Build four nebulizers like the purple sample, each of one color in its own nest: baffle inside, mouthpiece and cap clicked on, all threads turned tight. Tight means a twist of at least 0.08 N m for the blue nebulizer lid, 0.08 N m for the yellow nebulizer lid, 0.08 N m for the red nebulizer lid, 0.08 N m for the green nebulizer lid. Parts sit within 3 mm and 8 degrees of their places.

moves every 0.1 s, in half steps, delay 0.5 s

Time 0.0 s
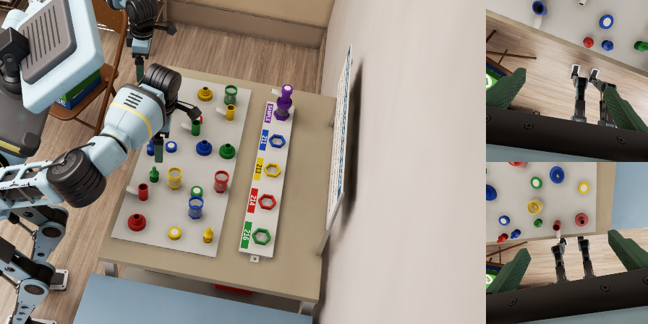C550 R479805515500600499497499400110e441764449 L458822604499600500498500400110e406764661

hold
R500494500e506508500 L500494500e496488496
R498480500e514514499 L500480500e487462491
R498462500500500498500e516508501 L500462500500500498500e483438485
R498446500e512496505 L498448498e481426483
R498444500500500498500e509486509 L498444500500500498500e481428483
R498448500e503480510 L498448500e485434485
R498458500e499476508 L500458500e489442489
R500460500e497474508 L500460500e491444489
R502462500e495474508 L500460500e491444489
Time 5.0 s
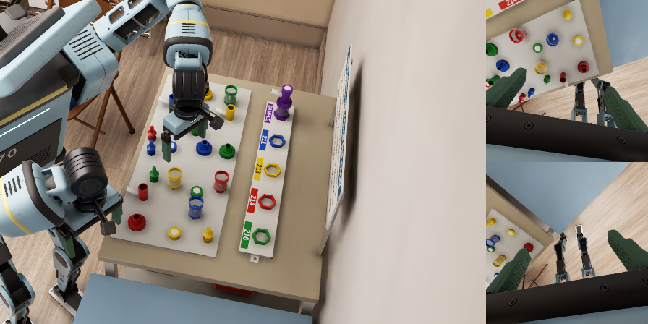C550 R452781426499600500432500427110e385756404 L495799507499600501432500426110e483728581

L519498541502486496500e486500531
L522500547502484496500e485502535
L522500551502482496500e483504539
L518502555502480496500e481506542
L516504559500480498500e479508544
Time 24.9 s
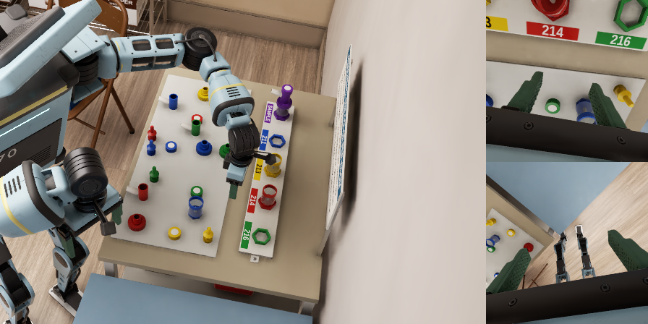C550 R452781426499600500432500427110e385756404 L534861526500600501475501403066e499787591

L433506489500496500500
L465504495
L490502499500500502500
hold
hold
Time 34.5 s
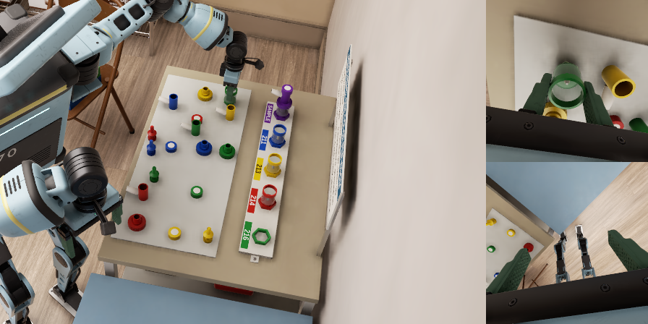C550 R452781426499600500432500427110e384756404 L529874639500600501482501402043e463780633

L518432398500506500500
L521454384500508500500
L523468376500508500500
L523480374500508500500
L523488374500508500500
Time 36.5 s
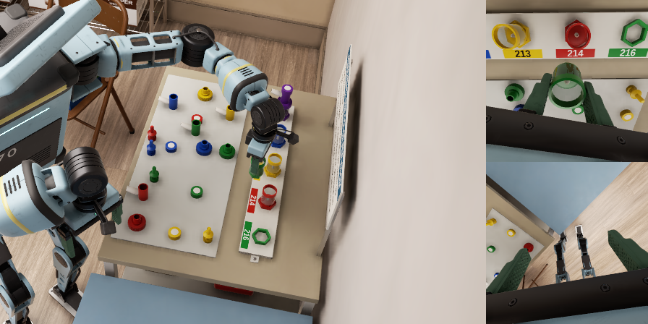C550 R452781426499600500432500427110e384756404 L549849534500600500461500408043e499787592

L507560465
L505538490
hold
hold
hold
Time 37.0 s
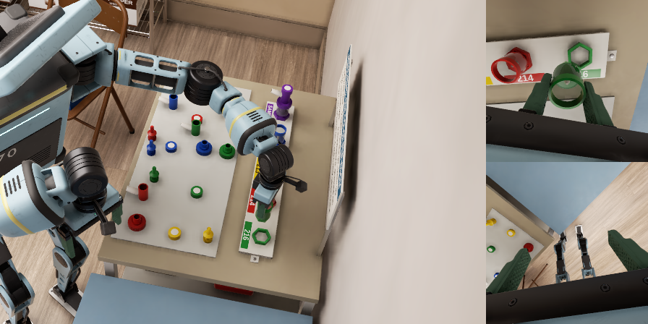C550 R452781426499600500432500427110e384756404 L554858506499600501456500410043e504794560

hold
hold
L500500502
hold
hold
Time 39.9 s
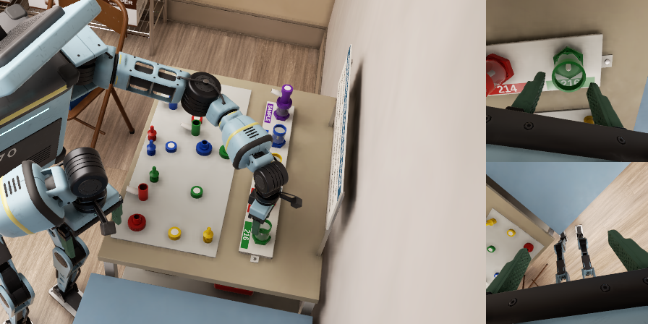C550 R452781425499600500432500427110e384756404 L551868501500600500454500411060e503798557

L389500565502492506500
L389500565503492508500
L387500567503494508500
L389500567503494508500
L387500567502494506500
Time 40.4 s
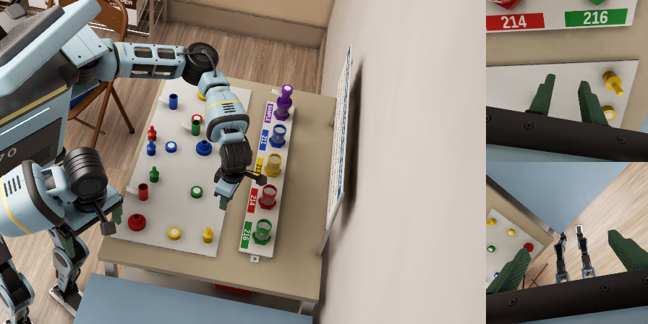C550 R453781426499600500432500427110e384756404 L524866517496600501459500409034e501795584

L389500565502494506500
L394500560502494506500
L412500551502494506500
L437500537500496506500
L467500520500498504500
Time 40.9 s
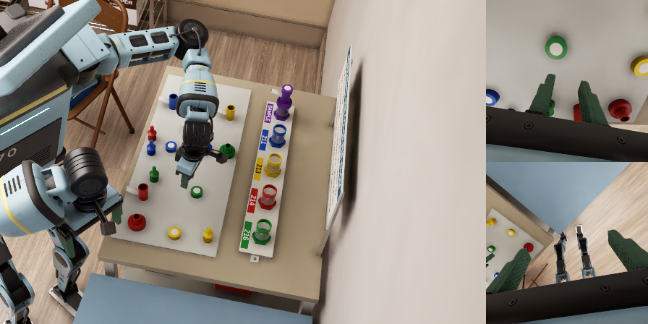C550 R452781426499600500432500427110e384756404 L494865534491600503465499406034e492791604

L488500507
L498500500
hold
L500502500
L502514500500500496500
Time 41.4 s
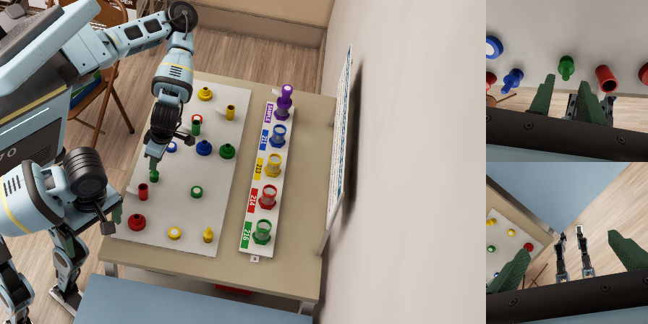C550 R452781426499600500432500427110e384756404 L472865547487599503469499405034e483785617

L502526500497500492500
L502530498497500490500
L502530498497500492500
L502518500498500494500
hold
L500500500
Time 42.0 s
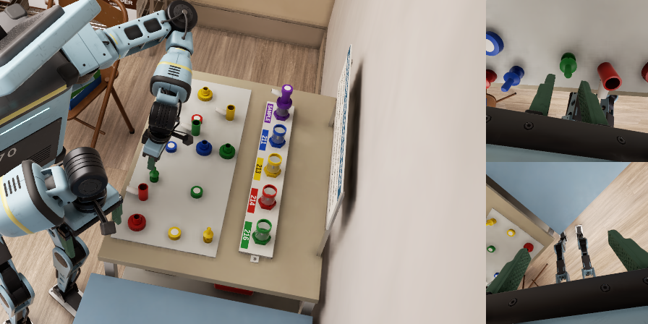C550 R452781426499600500432500427110e384756404 L471866547488599504469500405034e483785617

L500500500500500500475
hold
hold
hold
hold
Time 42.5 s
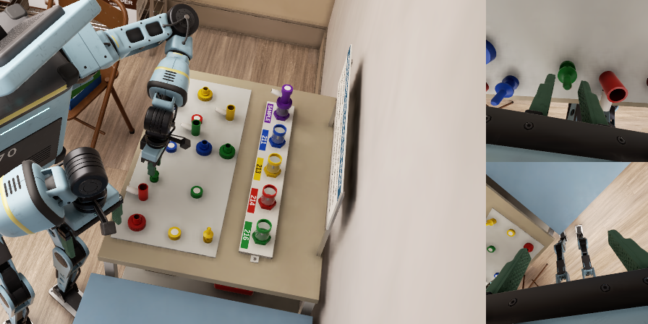C550 R452781426499600500432500427110e384756404 L471872547493600501469499405034e483786617

hold
L508488495500500500497
L519476489
L544470475
L569470461
L588470447
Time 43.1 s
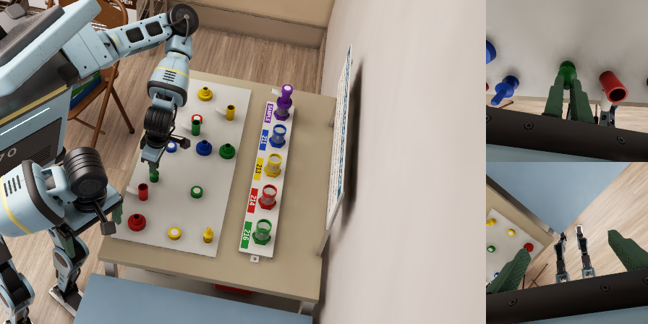C550 R452781426499600500432500427110e384756404 L471872547493600501469499405011e483786617

L598470440e538510447
L604470438e540510441
L611468435e539510437
L609472436e539512429
L606476438502500498500e536510425
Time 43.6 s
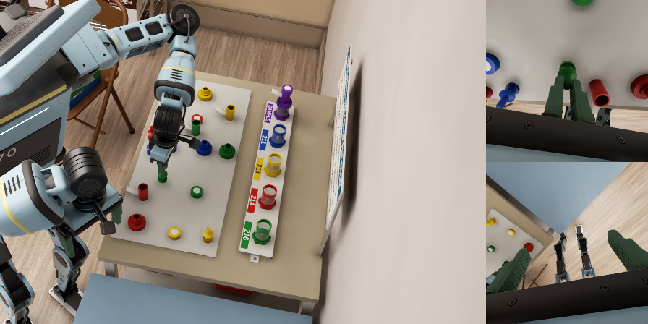C550 R452781426499600500432500427110e384756404 L481866542494600501469499405011e485787614

L606476438e534508421
L606474438e530504418
L608478438e527504408
L606478438e523500402
L598484442
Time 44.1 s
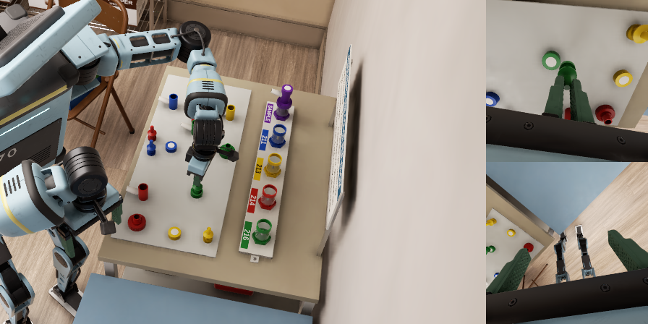C550 R452781426499600500432500427110e384756404 L505859528493600502469499405011e495790599

L590488447
L577494456
L562504465
L537510481
L516506493
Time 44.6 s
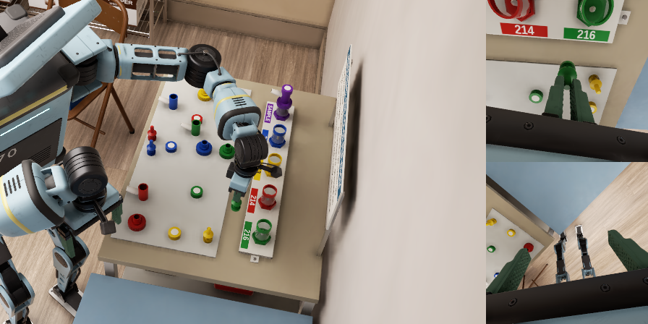C550 R452781426499600500432500427110e384756404 L537852509493600502469500405011e503791575

hold
hold
L500502502
hold
L500506500
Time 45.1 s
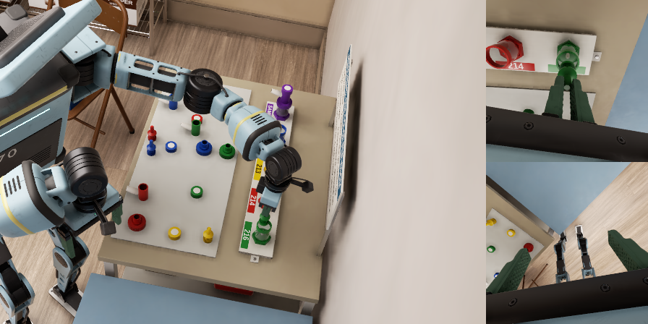C550 R452781426499600500432500427110e385756404 L555851499493600502469500405011e504791552

L500522502
L500540502
L500550500
L500550500
L500546500
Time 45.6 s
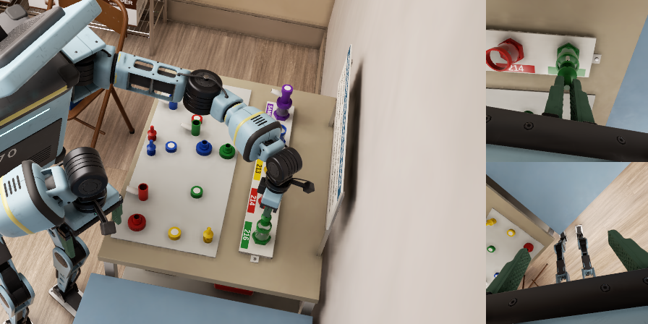C550 R452781426499600500432500427110e385756404 L556852499494600502469501405011e504791551

L500538500
L500522500
L500506500
hold
hold
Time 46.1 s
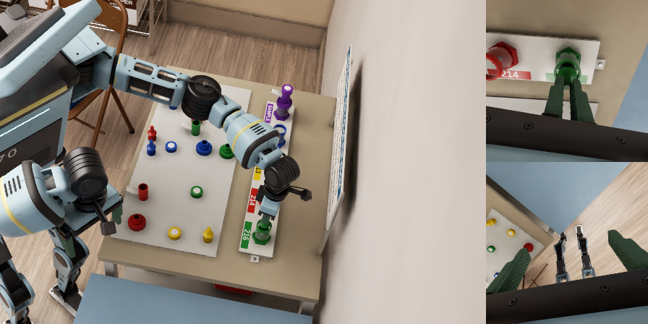C550 R452781426499600500432500427110e385756404 L555860499494600502469501405011e503796550

L500500500500500502517
hold
hold
hold
hold
hold
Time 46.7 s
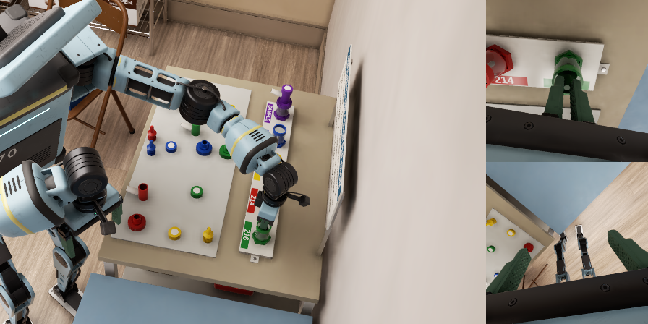C550 R452781426499600500432500427110e385756404 L555867499494600502469501405011e503798549

L494480500500498498500e505484514
L484464499500498498506e508476529
L458466497500496498500
L427486495500494498500
L409498493500492496500
L397512492498490496500
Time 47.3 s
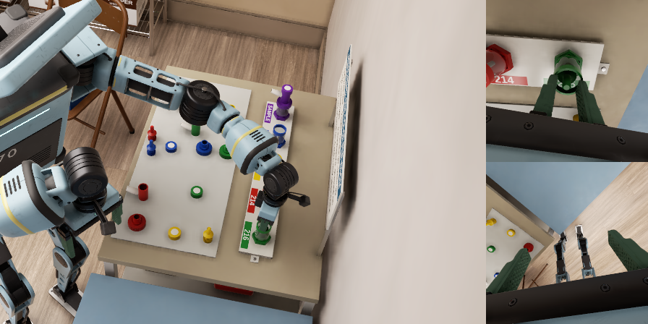C550 R452781426499600500432500427110e385756404 L555867499494600503469501405028e503798548

L391520490498488496500
L397520490498490498500
L415518490500492498500
L441514494500494498500
L468508496
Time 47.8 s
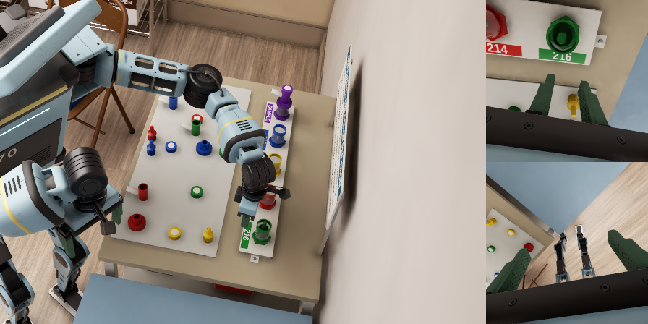C550 R453781426499600500432500427110e384756404 L539861497497600502475501403034e504795562

L488502499
L498500500
hold
L500502500
L500514500
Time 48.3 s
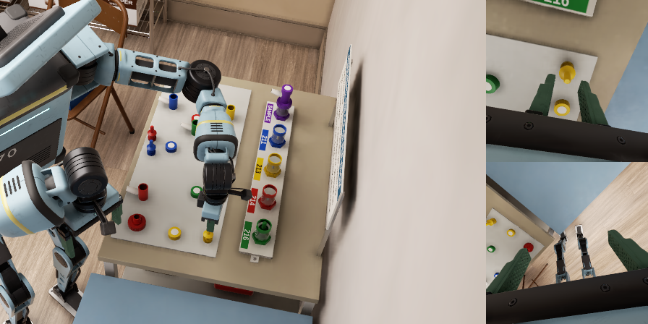C550 R452781426499600500432500427110e384756404 L517866495500600501482501402034e503798569

L500526500e500504496
L500532500e500506496
L502528498e498508496
L500520500
hold
hold
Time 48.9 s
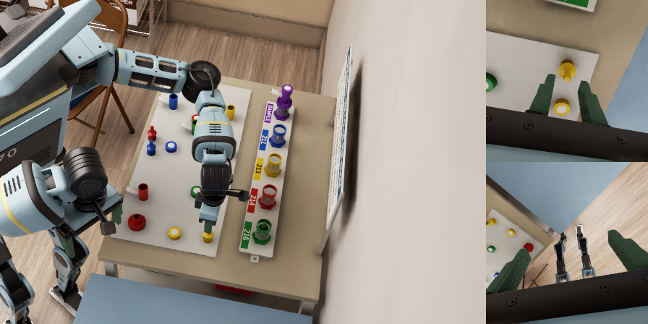C550 R452781426499600500432500427110e384756404 L516868495500600501482500402034e503799570

L500500500500500500475
hold
hold
hold
hold
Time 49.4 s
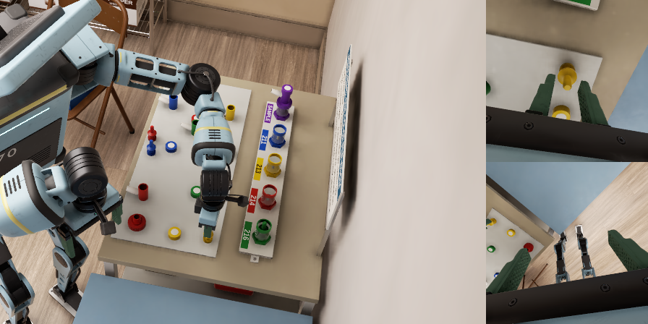C550 R452781426499600500432500427110e384756404 L516873495500600501482500402034e503800569

hold
L507486510500500500497
L518470525
L538462551
L554464574
L565464589
L569466593
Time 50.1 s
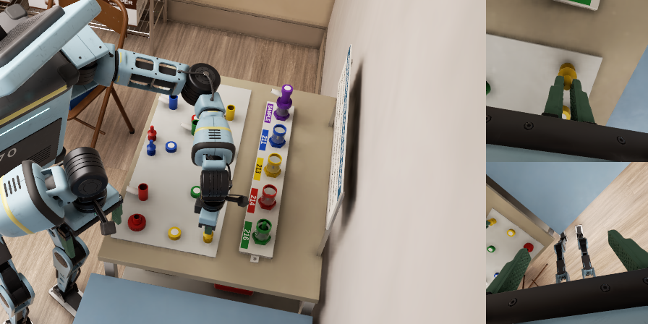C550 R452781426499600500432500427110e384756404 L516873495500600501482500402011e503800569

L569470595
L571472597e486474551
L571472597e487476543
L571472595e487480537
L569474595
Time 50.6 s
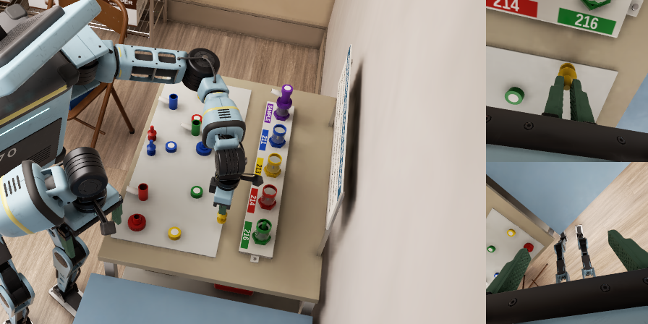C550 R452781426499600500432500427110e384756404 L525865507500600500482500402011e501795581

L571474597
L569478593
L567482591
L553494570
L536506547
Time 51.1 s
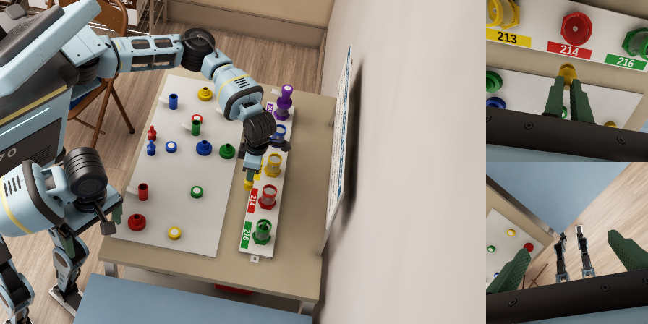C550 R452781426499600500432500427110e384756404 L546856536499600500482500402011e498789594

L518506523
L507502508
hold
hold
hold
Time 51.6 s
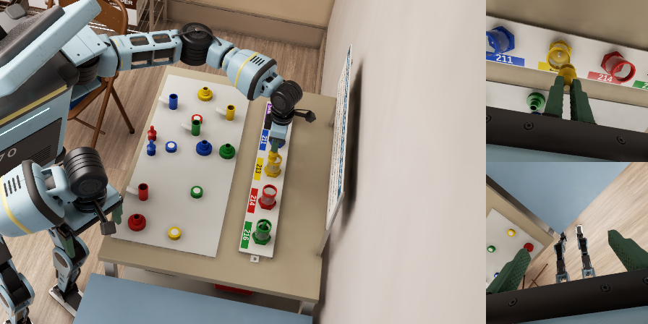C550 R452781426499600500432500427110e384756404 L563851560499600500482500402011e497788597

hold
L500520498
L500540498500500502500
L500552500
L502550500
L500546500
